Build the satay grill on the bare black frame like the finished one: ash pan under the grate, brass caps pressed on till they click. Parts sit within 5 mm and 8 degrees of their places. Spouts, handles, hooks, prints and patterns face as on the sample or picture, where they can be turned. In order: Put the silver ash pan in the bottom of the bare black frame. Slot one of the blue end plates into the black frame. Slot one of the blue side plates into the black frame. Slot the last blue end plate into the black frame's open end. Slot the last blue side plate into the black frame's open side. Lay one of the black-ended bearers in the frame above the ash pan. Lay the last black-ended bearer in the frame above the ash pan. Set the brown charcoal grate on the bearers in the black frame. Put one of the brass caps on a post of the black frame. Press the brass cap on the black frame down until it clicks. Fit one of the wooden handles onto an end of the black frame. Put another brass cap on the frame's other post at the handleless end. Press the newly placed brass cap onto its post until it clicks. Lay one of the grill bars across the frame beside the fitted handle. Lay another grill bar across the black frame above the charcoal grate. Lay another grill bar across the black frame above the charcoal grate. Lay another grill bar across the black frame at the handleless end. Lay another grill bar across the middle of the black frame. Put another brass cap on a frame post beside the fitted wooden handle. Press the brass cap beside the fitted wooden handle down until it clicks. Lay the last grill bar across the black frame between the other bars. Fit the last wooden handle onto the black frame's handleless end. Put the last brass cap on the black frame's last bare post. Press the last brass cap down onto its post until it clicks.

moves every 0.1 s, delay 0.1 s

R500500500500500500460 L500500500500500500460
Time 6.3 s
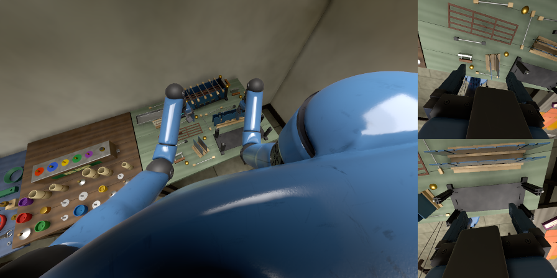C564 R557679375500600500590500543094e549644299 L468667353500600500591500543094e457630278

R505501496500500500460 L496500499501498500460
R513503491500500500460 L489500497503495499460
R521506482 L479502494504491498460
R526509472500500500460 L470502492505487498460
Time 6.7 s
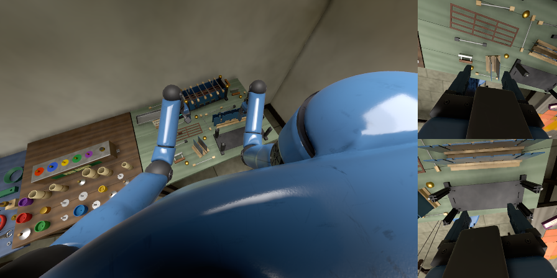C564 R561680372500600500590500543080e550645297 L464667352501600503588498547064e455631276

R523510464500500500460 L465502490505484498460
R514511458500500500466 L463503489505483498461
R504511458 L461503489503483498500
R496509463 L461503489502483497500
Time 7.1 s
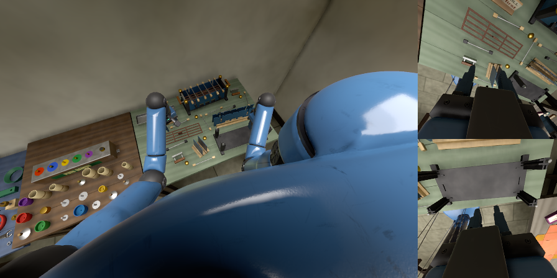C564 R569685356500600500590500543025e550648284 L449668349503599511574491567052e449637268

R493507472 L461503489501483497500
R494505481 L461504489500483497500
R496503489 L461503490499483497500
L462503489499483497500
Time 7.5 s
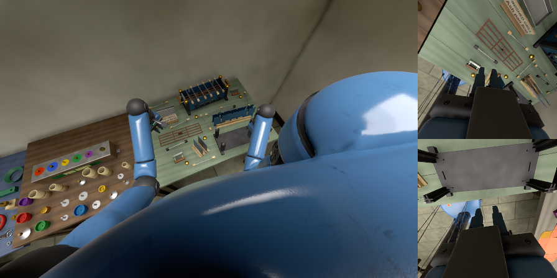C564 R567687345500600500590500543025e547650271 L431670344505599513553487584015e442640263

L462503489500482497500
L462503489500483497500
L462503489499483497500
L462503489499483497500
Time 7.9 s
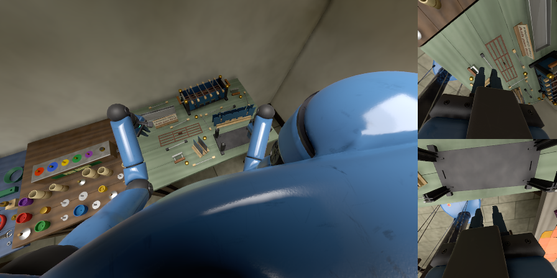C564 R567688344500600500590500543025e547650270 L414671339507599513529485595015e436640260

L461503489500483497500
L461503489501483497500
L462503489501482497500
L462502489500482497500
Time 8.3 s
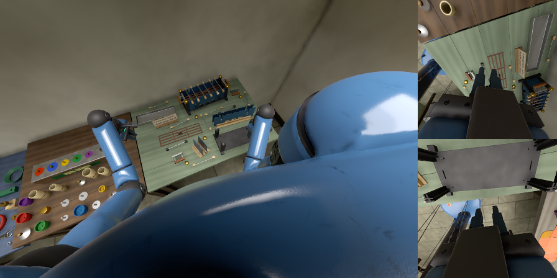C564 R567688344500600500590500543025e547650270 L397673334508598516502484599015e429640258

L462502489500483496500
L462503489501483496500
L461503489500483497500
L462503489500483496500
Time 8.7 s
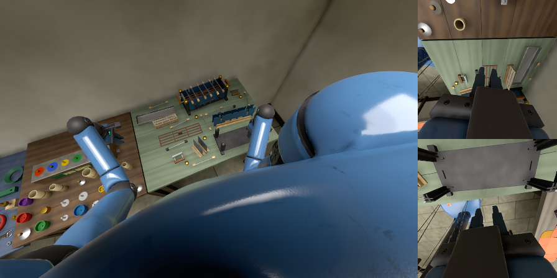C564 R567688344500600500590500543025e547650270 L380674329509598519474484595015e422638257

L463503490500484496500
L463502489499484496500
L464502489498484495500
L464503489498485494500
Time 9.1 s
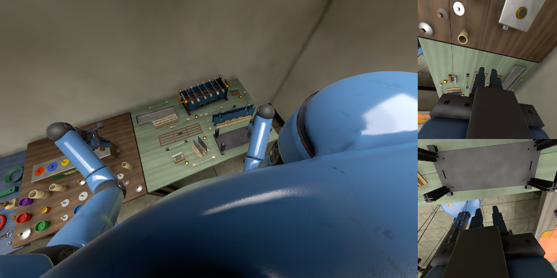C564 R567688344500600500590500543025e547650270 L363675324511597520450488586015e413635257

L468502490498487494500
L473501491497489494500
L480501494497491495500
L486501496498494497500
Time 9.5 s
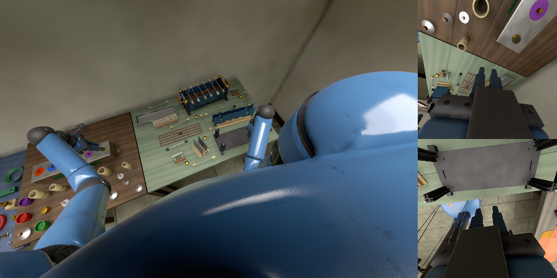C564 R567688344500600500590500543025e547650270 L350676320517597519434497575015e403628259

L493500497499497499500
hold
L500499500
hold
hold
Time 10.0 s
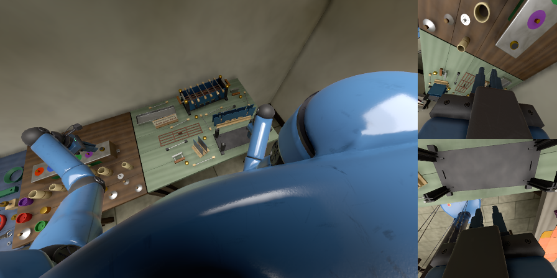C564 R567688344500600500590500543025e547650270 L347677319518597518431500572015e399625259

B502499496
B508495484
B515490469
L501500503499500500500 B521486456
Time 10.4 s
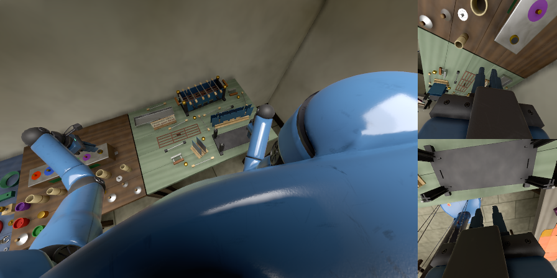C564 R567687345500600500590500543025e547650272 L347676320519596519431499572015e399625259

B526483446
B529480440
B529480438
B528480439
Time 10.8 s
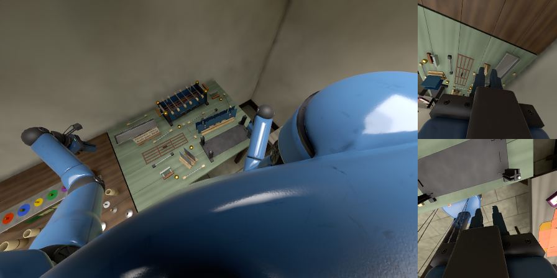C564 R567688344500600500590500543025e546650268 L347677319519597518431500572015e398625254

B525483445
L501498497 B521486455
B515490467
B508494481
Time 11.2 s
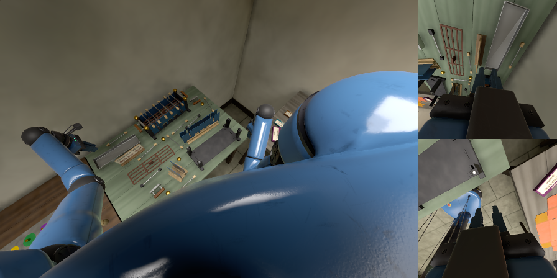C564 R566688344500600500590500543025e546650269 L347676319518597517431500572015e398625256

hold
hold
hold
hold
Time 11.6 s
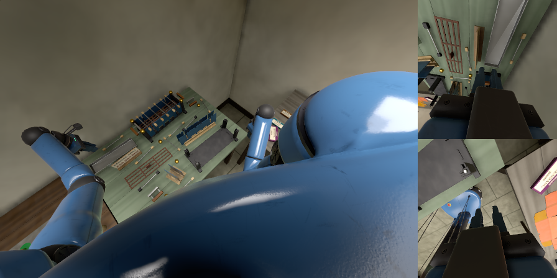C564 R567688344500600500590500543025e547650270 L347676319518597518431500572015e399625260

hold
hold
hold
hold
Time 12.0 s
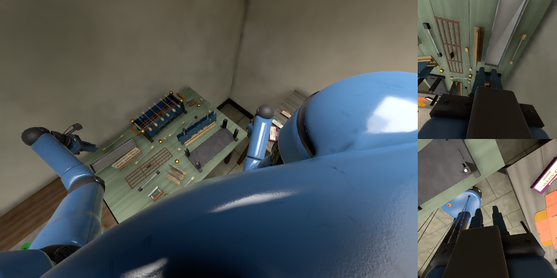C564 R567688344500600500590500543025e547650270 L347677319518597518431500572015e399625259

hold
hold
R500501499 L500501499
R500506500e500506500 L500506500e500506500
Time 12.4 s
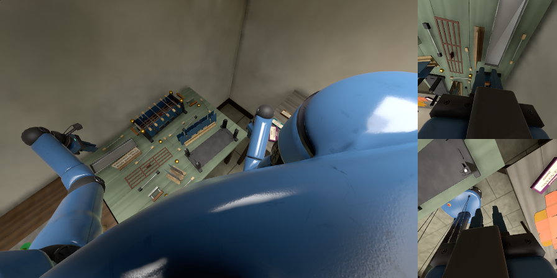C564 R567688345500600500590500543025e547650271 L347676319518597518431500572015e399625260

R500513501e500514500 L501513501e500514500
R500520501e500519500 L501520501e500519500
R500524500e500520499 L500524500e500520500
R500524499e500520499 L499524499e500520500
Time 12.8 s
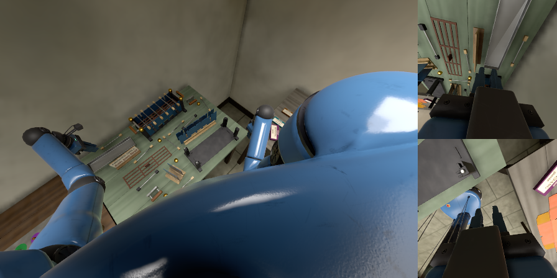C564 R567689344500600500590500543025e547649270 L347678319518597518431500572015e399624259

R500520499e500520500 L500520499e500520500
R500518500e500520501 L500518500e500520500
R500520500e500520500 L500520500e500520500
R500520500e500520500 L500520500e500520500
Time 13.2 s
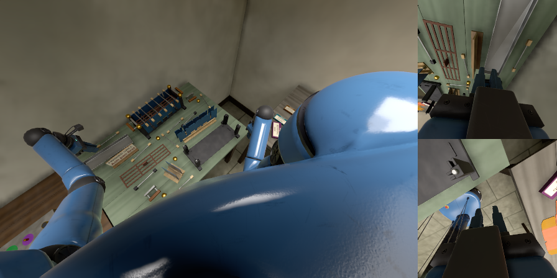C564 R567689345500600500590500543025e547649270 L347678319519597518431500572015e399624260

R500519500e500520500 L500519500e500520500
R500519500e500520501 L500519500e500520500
R500519500e500520500 L500519500e500520500
R501517500e500520501 L500516500e500520500
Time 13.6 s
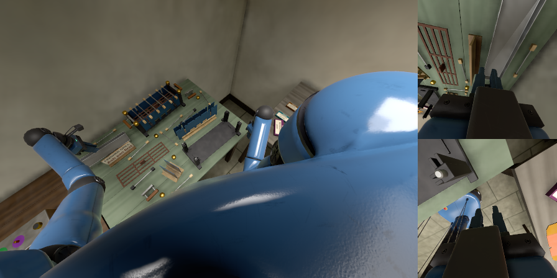C564 R567689344500600500590500543025e547649270 L347678319519597518431500572015e399624260

R501512500e501519502 L500511500e500518500
hold
hold
L500500500
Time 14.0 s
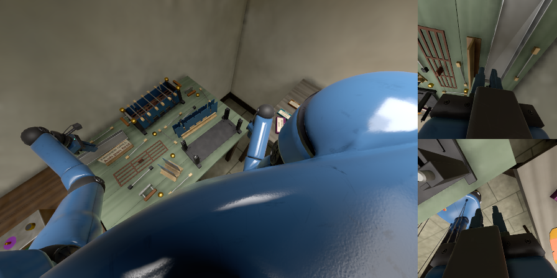C564 R567687344500600500590500543025e547650270 L347676319518597518431500572015e399625259

hold
hold
L500511499
L499522499500501500500
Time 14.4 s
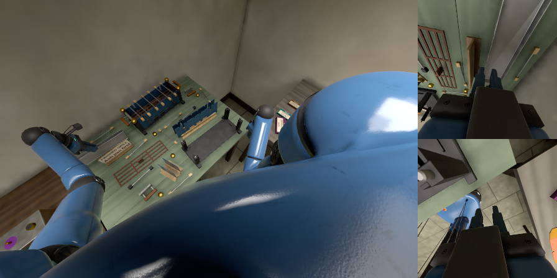C564 R567688345500600500590500543025e547650270 L347677319518597518431500572015e399625260

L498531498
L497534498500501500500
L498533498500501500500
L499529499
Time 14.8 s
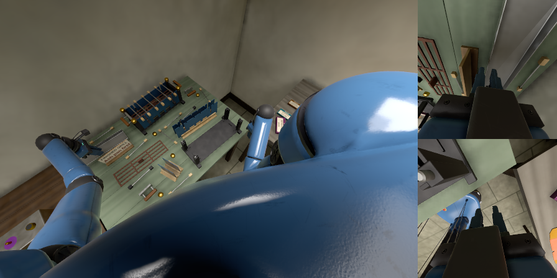C564 R567688344500600500590500543025e547650270 L346691318519597517432501573015e398624260

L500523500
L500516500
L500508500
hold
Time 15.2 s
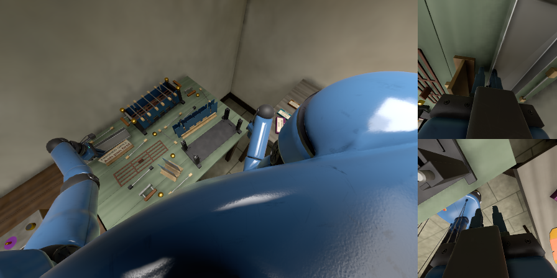C564 R567688344500600500590500543025e547650270 L346700318519597517432500573015e396622261

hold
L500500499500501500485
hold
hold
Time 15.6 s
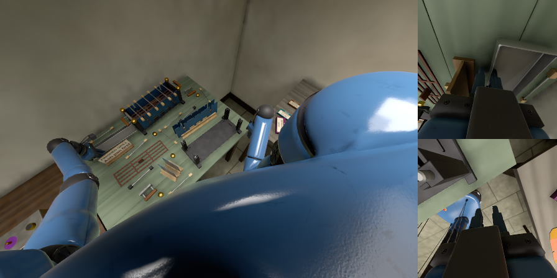C564 R567688344500600500590500543025e547650270 L346700318519597517433500574015e396621262

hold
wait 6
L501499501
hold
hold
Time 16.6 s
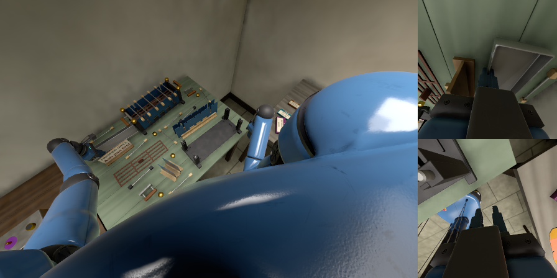C564 R567688345500600500590500543025e547650270 L346700318519597517433500574002e396621262

hold
R500496500e500496500 L500495500e501497499
R500489500e500490500 L500488500e501490499
R500482500e500483500 L500481501e501484499
R500477499e500480501 L500474501e501483498
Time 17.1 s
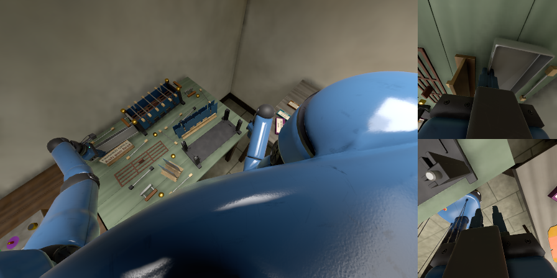C564 R567687344500600500590500543025e547651270 L346700318519597516433501574002e396622261

R501475499e500480501 L500472500e502483497
R501478499e500480501 L501476499502500499500e501483497
R500481500e500480500 L501480499e500481499
R500481500e500480500 L500480500e500480499
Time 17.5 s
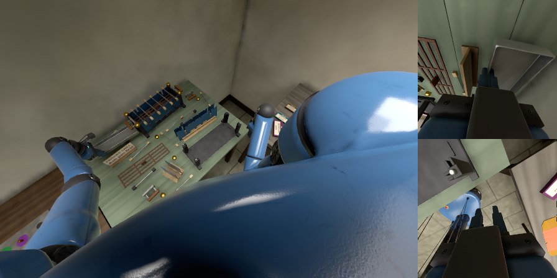C564 R567686344500600500590500543025e547651271 L346698318519597517433500574002e397623261

R500480500e500480500 L500479501e500480500
R500480500e500480500 L500479500e500481500
R501481500e500480500 L500480500e500481499
R501481499e500480500 L500480500e500481499
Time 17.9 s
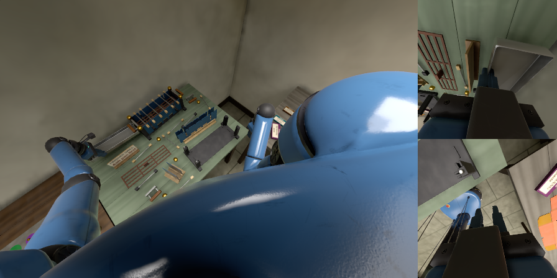C564 R567686344500600500590500543025e547651271 L346698318519597517433500574002e397623261

R500483499e500480499 L501481500e500480500
R500488500e499481498 L501486500e498479500
L500493500502500499500e498487500
hold
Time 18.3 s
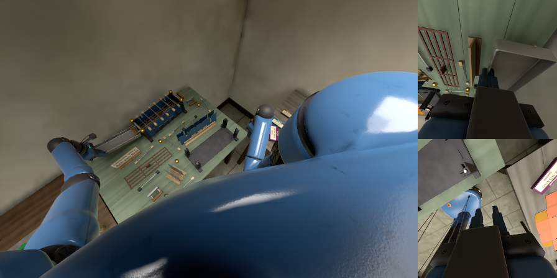C564 R567688345500600500590500543025e547651270 L346700318518597516433500574003e396622262

hold
hold
hold
L505488500
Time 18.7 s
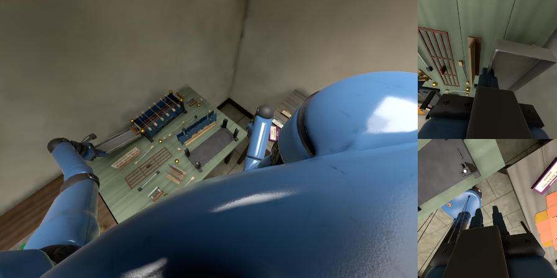C564 R567688344500600500590500543025e547650270 L346701318519597517433500574002e396621261

R501499499 L512477501
R501499499 L527474503502500498500
L541475504
L552481504
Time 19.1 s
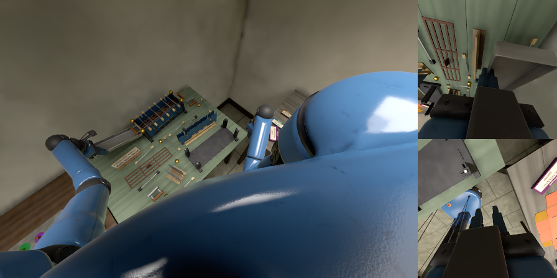C564 R567688344500600500590500543025e548650270 L353692319517597518430499571003e403628258

L561487507
L566493509
L570496512
L569500505
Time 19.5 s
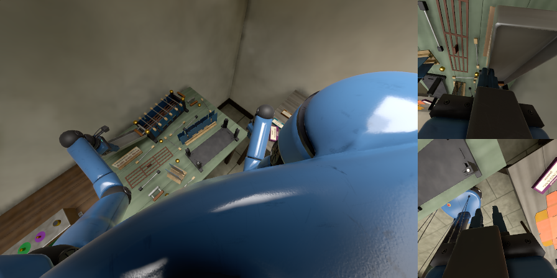C564 R568687345500600500590500543025e549650271 L376685323517596520431497572000e419638254

L558498505498502499500
L533499501
hold
L497502499
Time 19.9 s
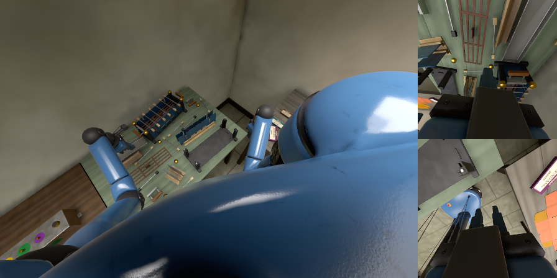C564 R566688344500600500590500543025e546650270 L393685323518597518432499574000e427643249

hold
hold
hold
hold
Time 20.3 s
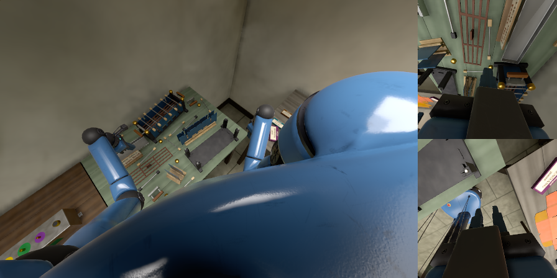C564 R567688344500600500590500543025e547650270 L394685323519597517433500574000e429643249

hold
hold
hold
hold
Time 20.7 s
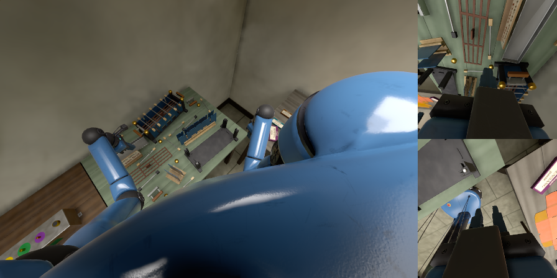C564 R567688345500600500590500543025e547650270 L394685323519597517433500574000e428643250

hold
hold
hold
hold
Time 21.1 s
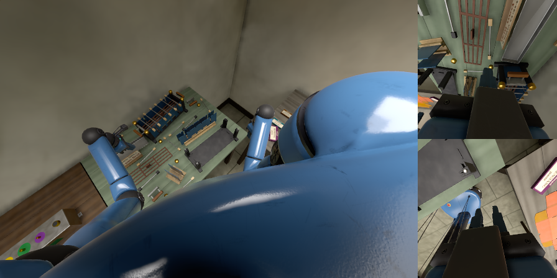C564 R567688344500600500590500543025e547650270 L394685323519597517433500574000e428643249

hold
L491497503500500500530
L481494507
L471491511
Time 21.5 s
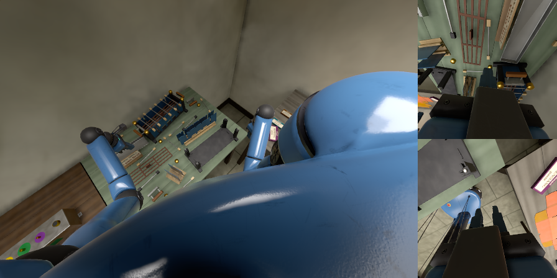C564 R567688345500600500590500543025e547650270 L391684324519597517433500574000e427643250

L464489514
L459487515
L457487516
L457487516
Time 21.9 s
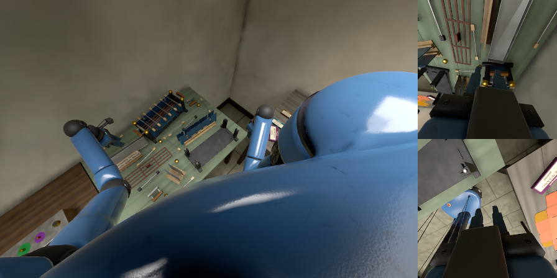C564 R567688344500600500590500543025e547650270 L375680330519597517433500574030e417636259

L459487515
L464488513
L469490511500501500500
L478493508
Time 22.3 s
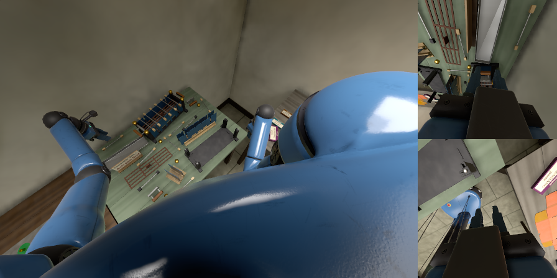C564 R567688344500600500590500543025e547650270 L358675337520597517433501574030e403622268

L486495505
L493497502
hold
hold
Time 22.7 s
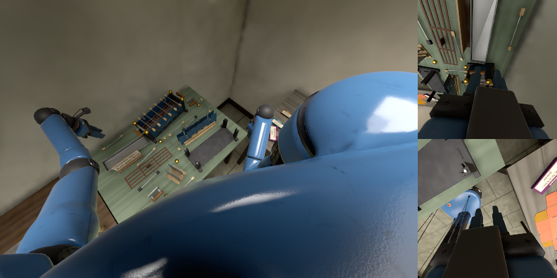C564 R567688344500600500590500543025e547650270 L352673339520597517433501575030e397614272

hold
hold
hold
R500501500 L500501500
R500506500e500506500 L500506500e501507500
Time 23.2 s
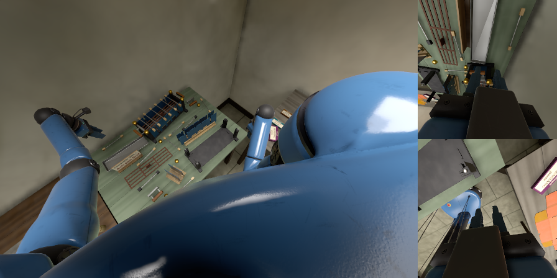C564 R567688344500600500590500543025e547650270 L352673339520597517433500574030e397614272

R500512500e500513500 L500512500e501514499
R500517500e500519500 L501518500e501520499
R500522500e500521499 L500522500e501521500
R500527500e500521498 L500526500e500522500
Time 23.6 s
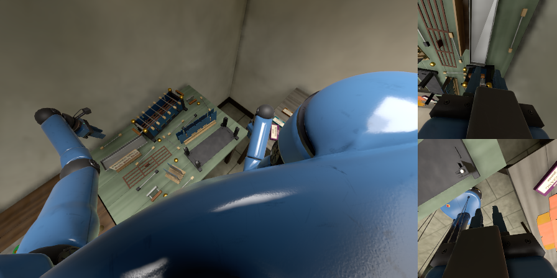C564 R567688345500600500590500543025e547649270 L352673339519597517433500574030e397613272

R500525500e500521499 L499525500e500521500
R500521499e500521500 L500522500e500522500
R500520499e500521500 L500519500e501522500
R500521500e500521500 L500521500e501522500
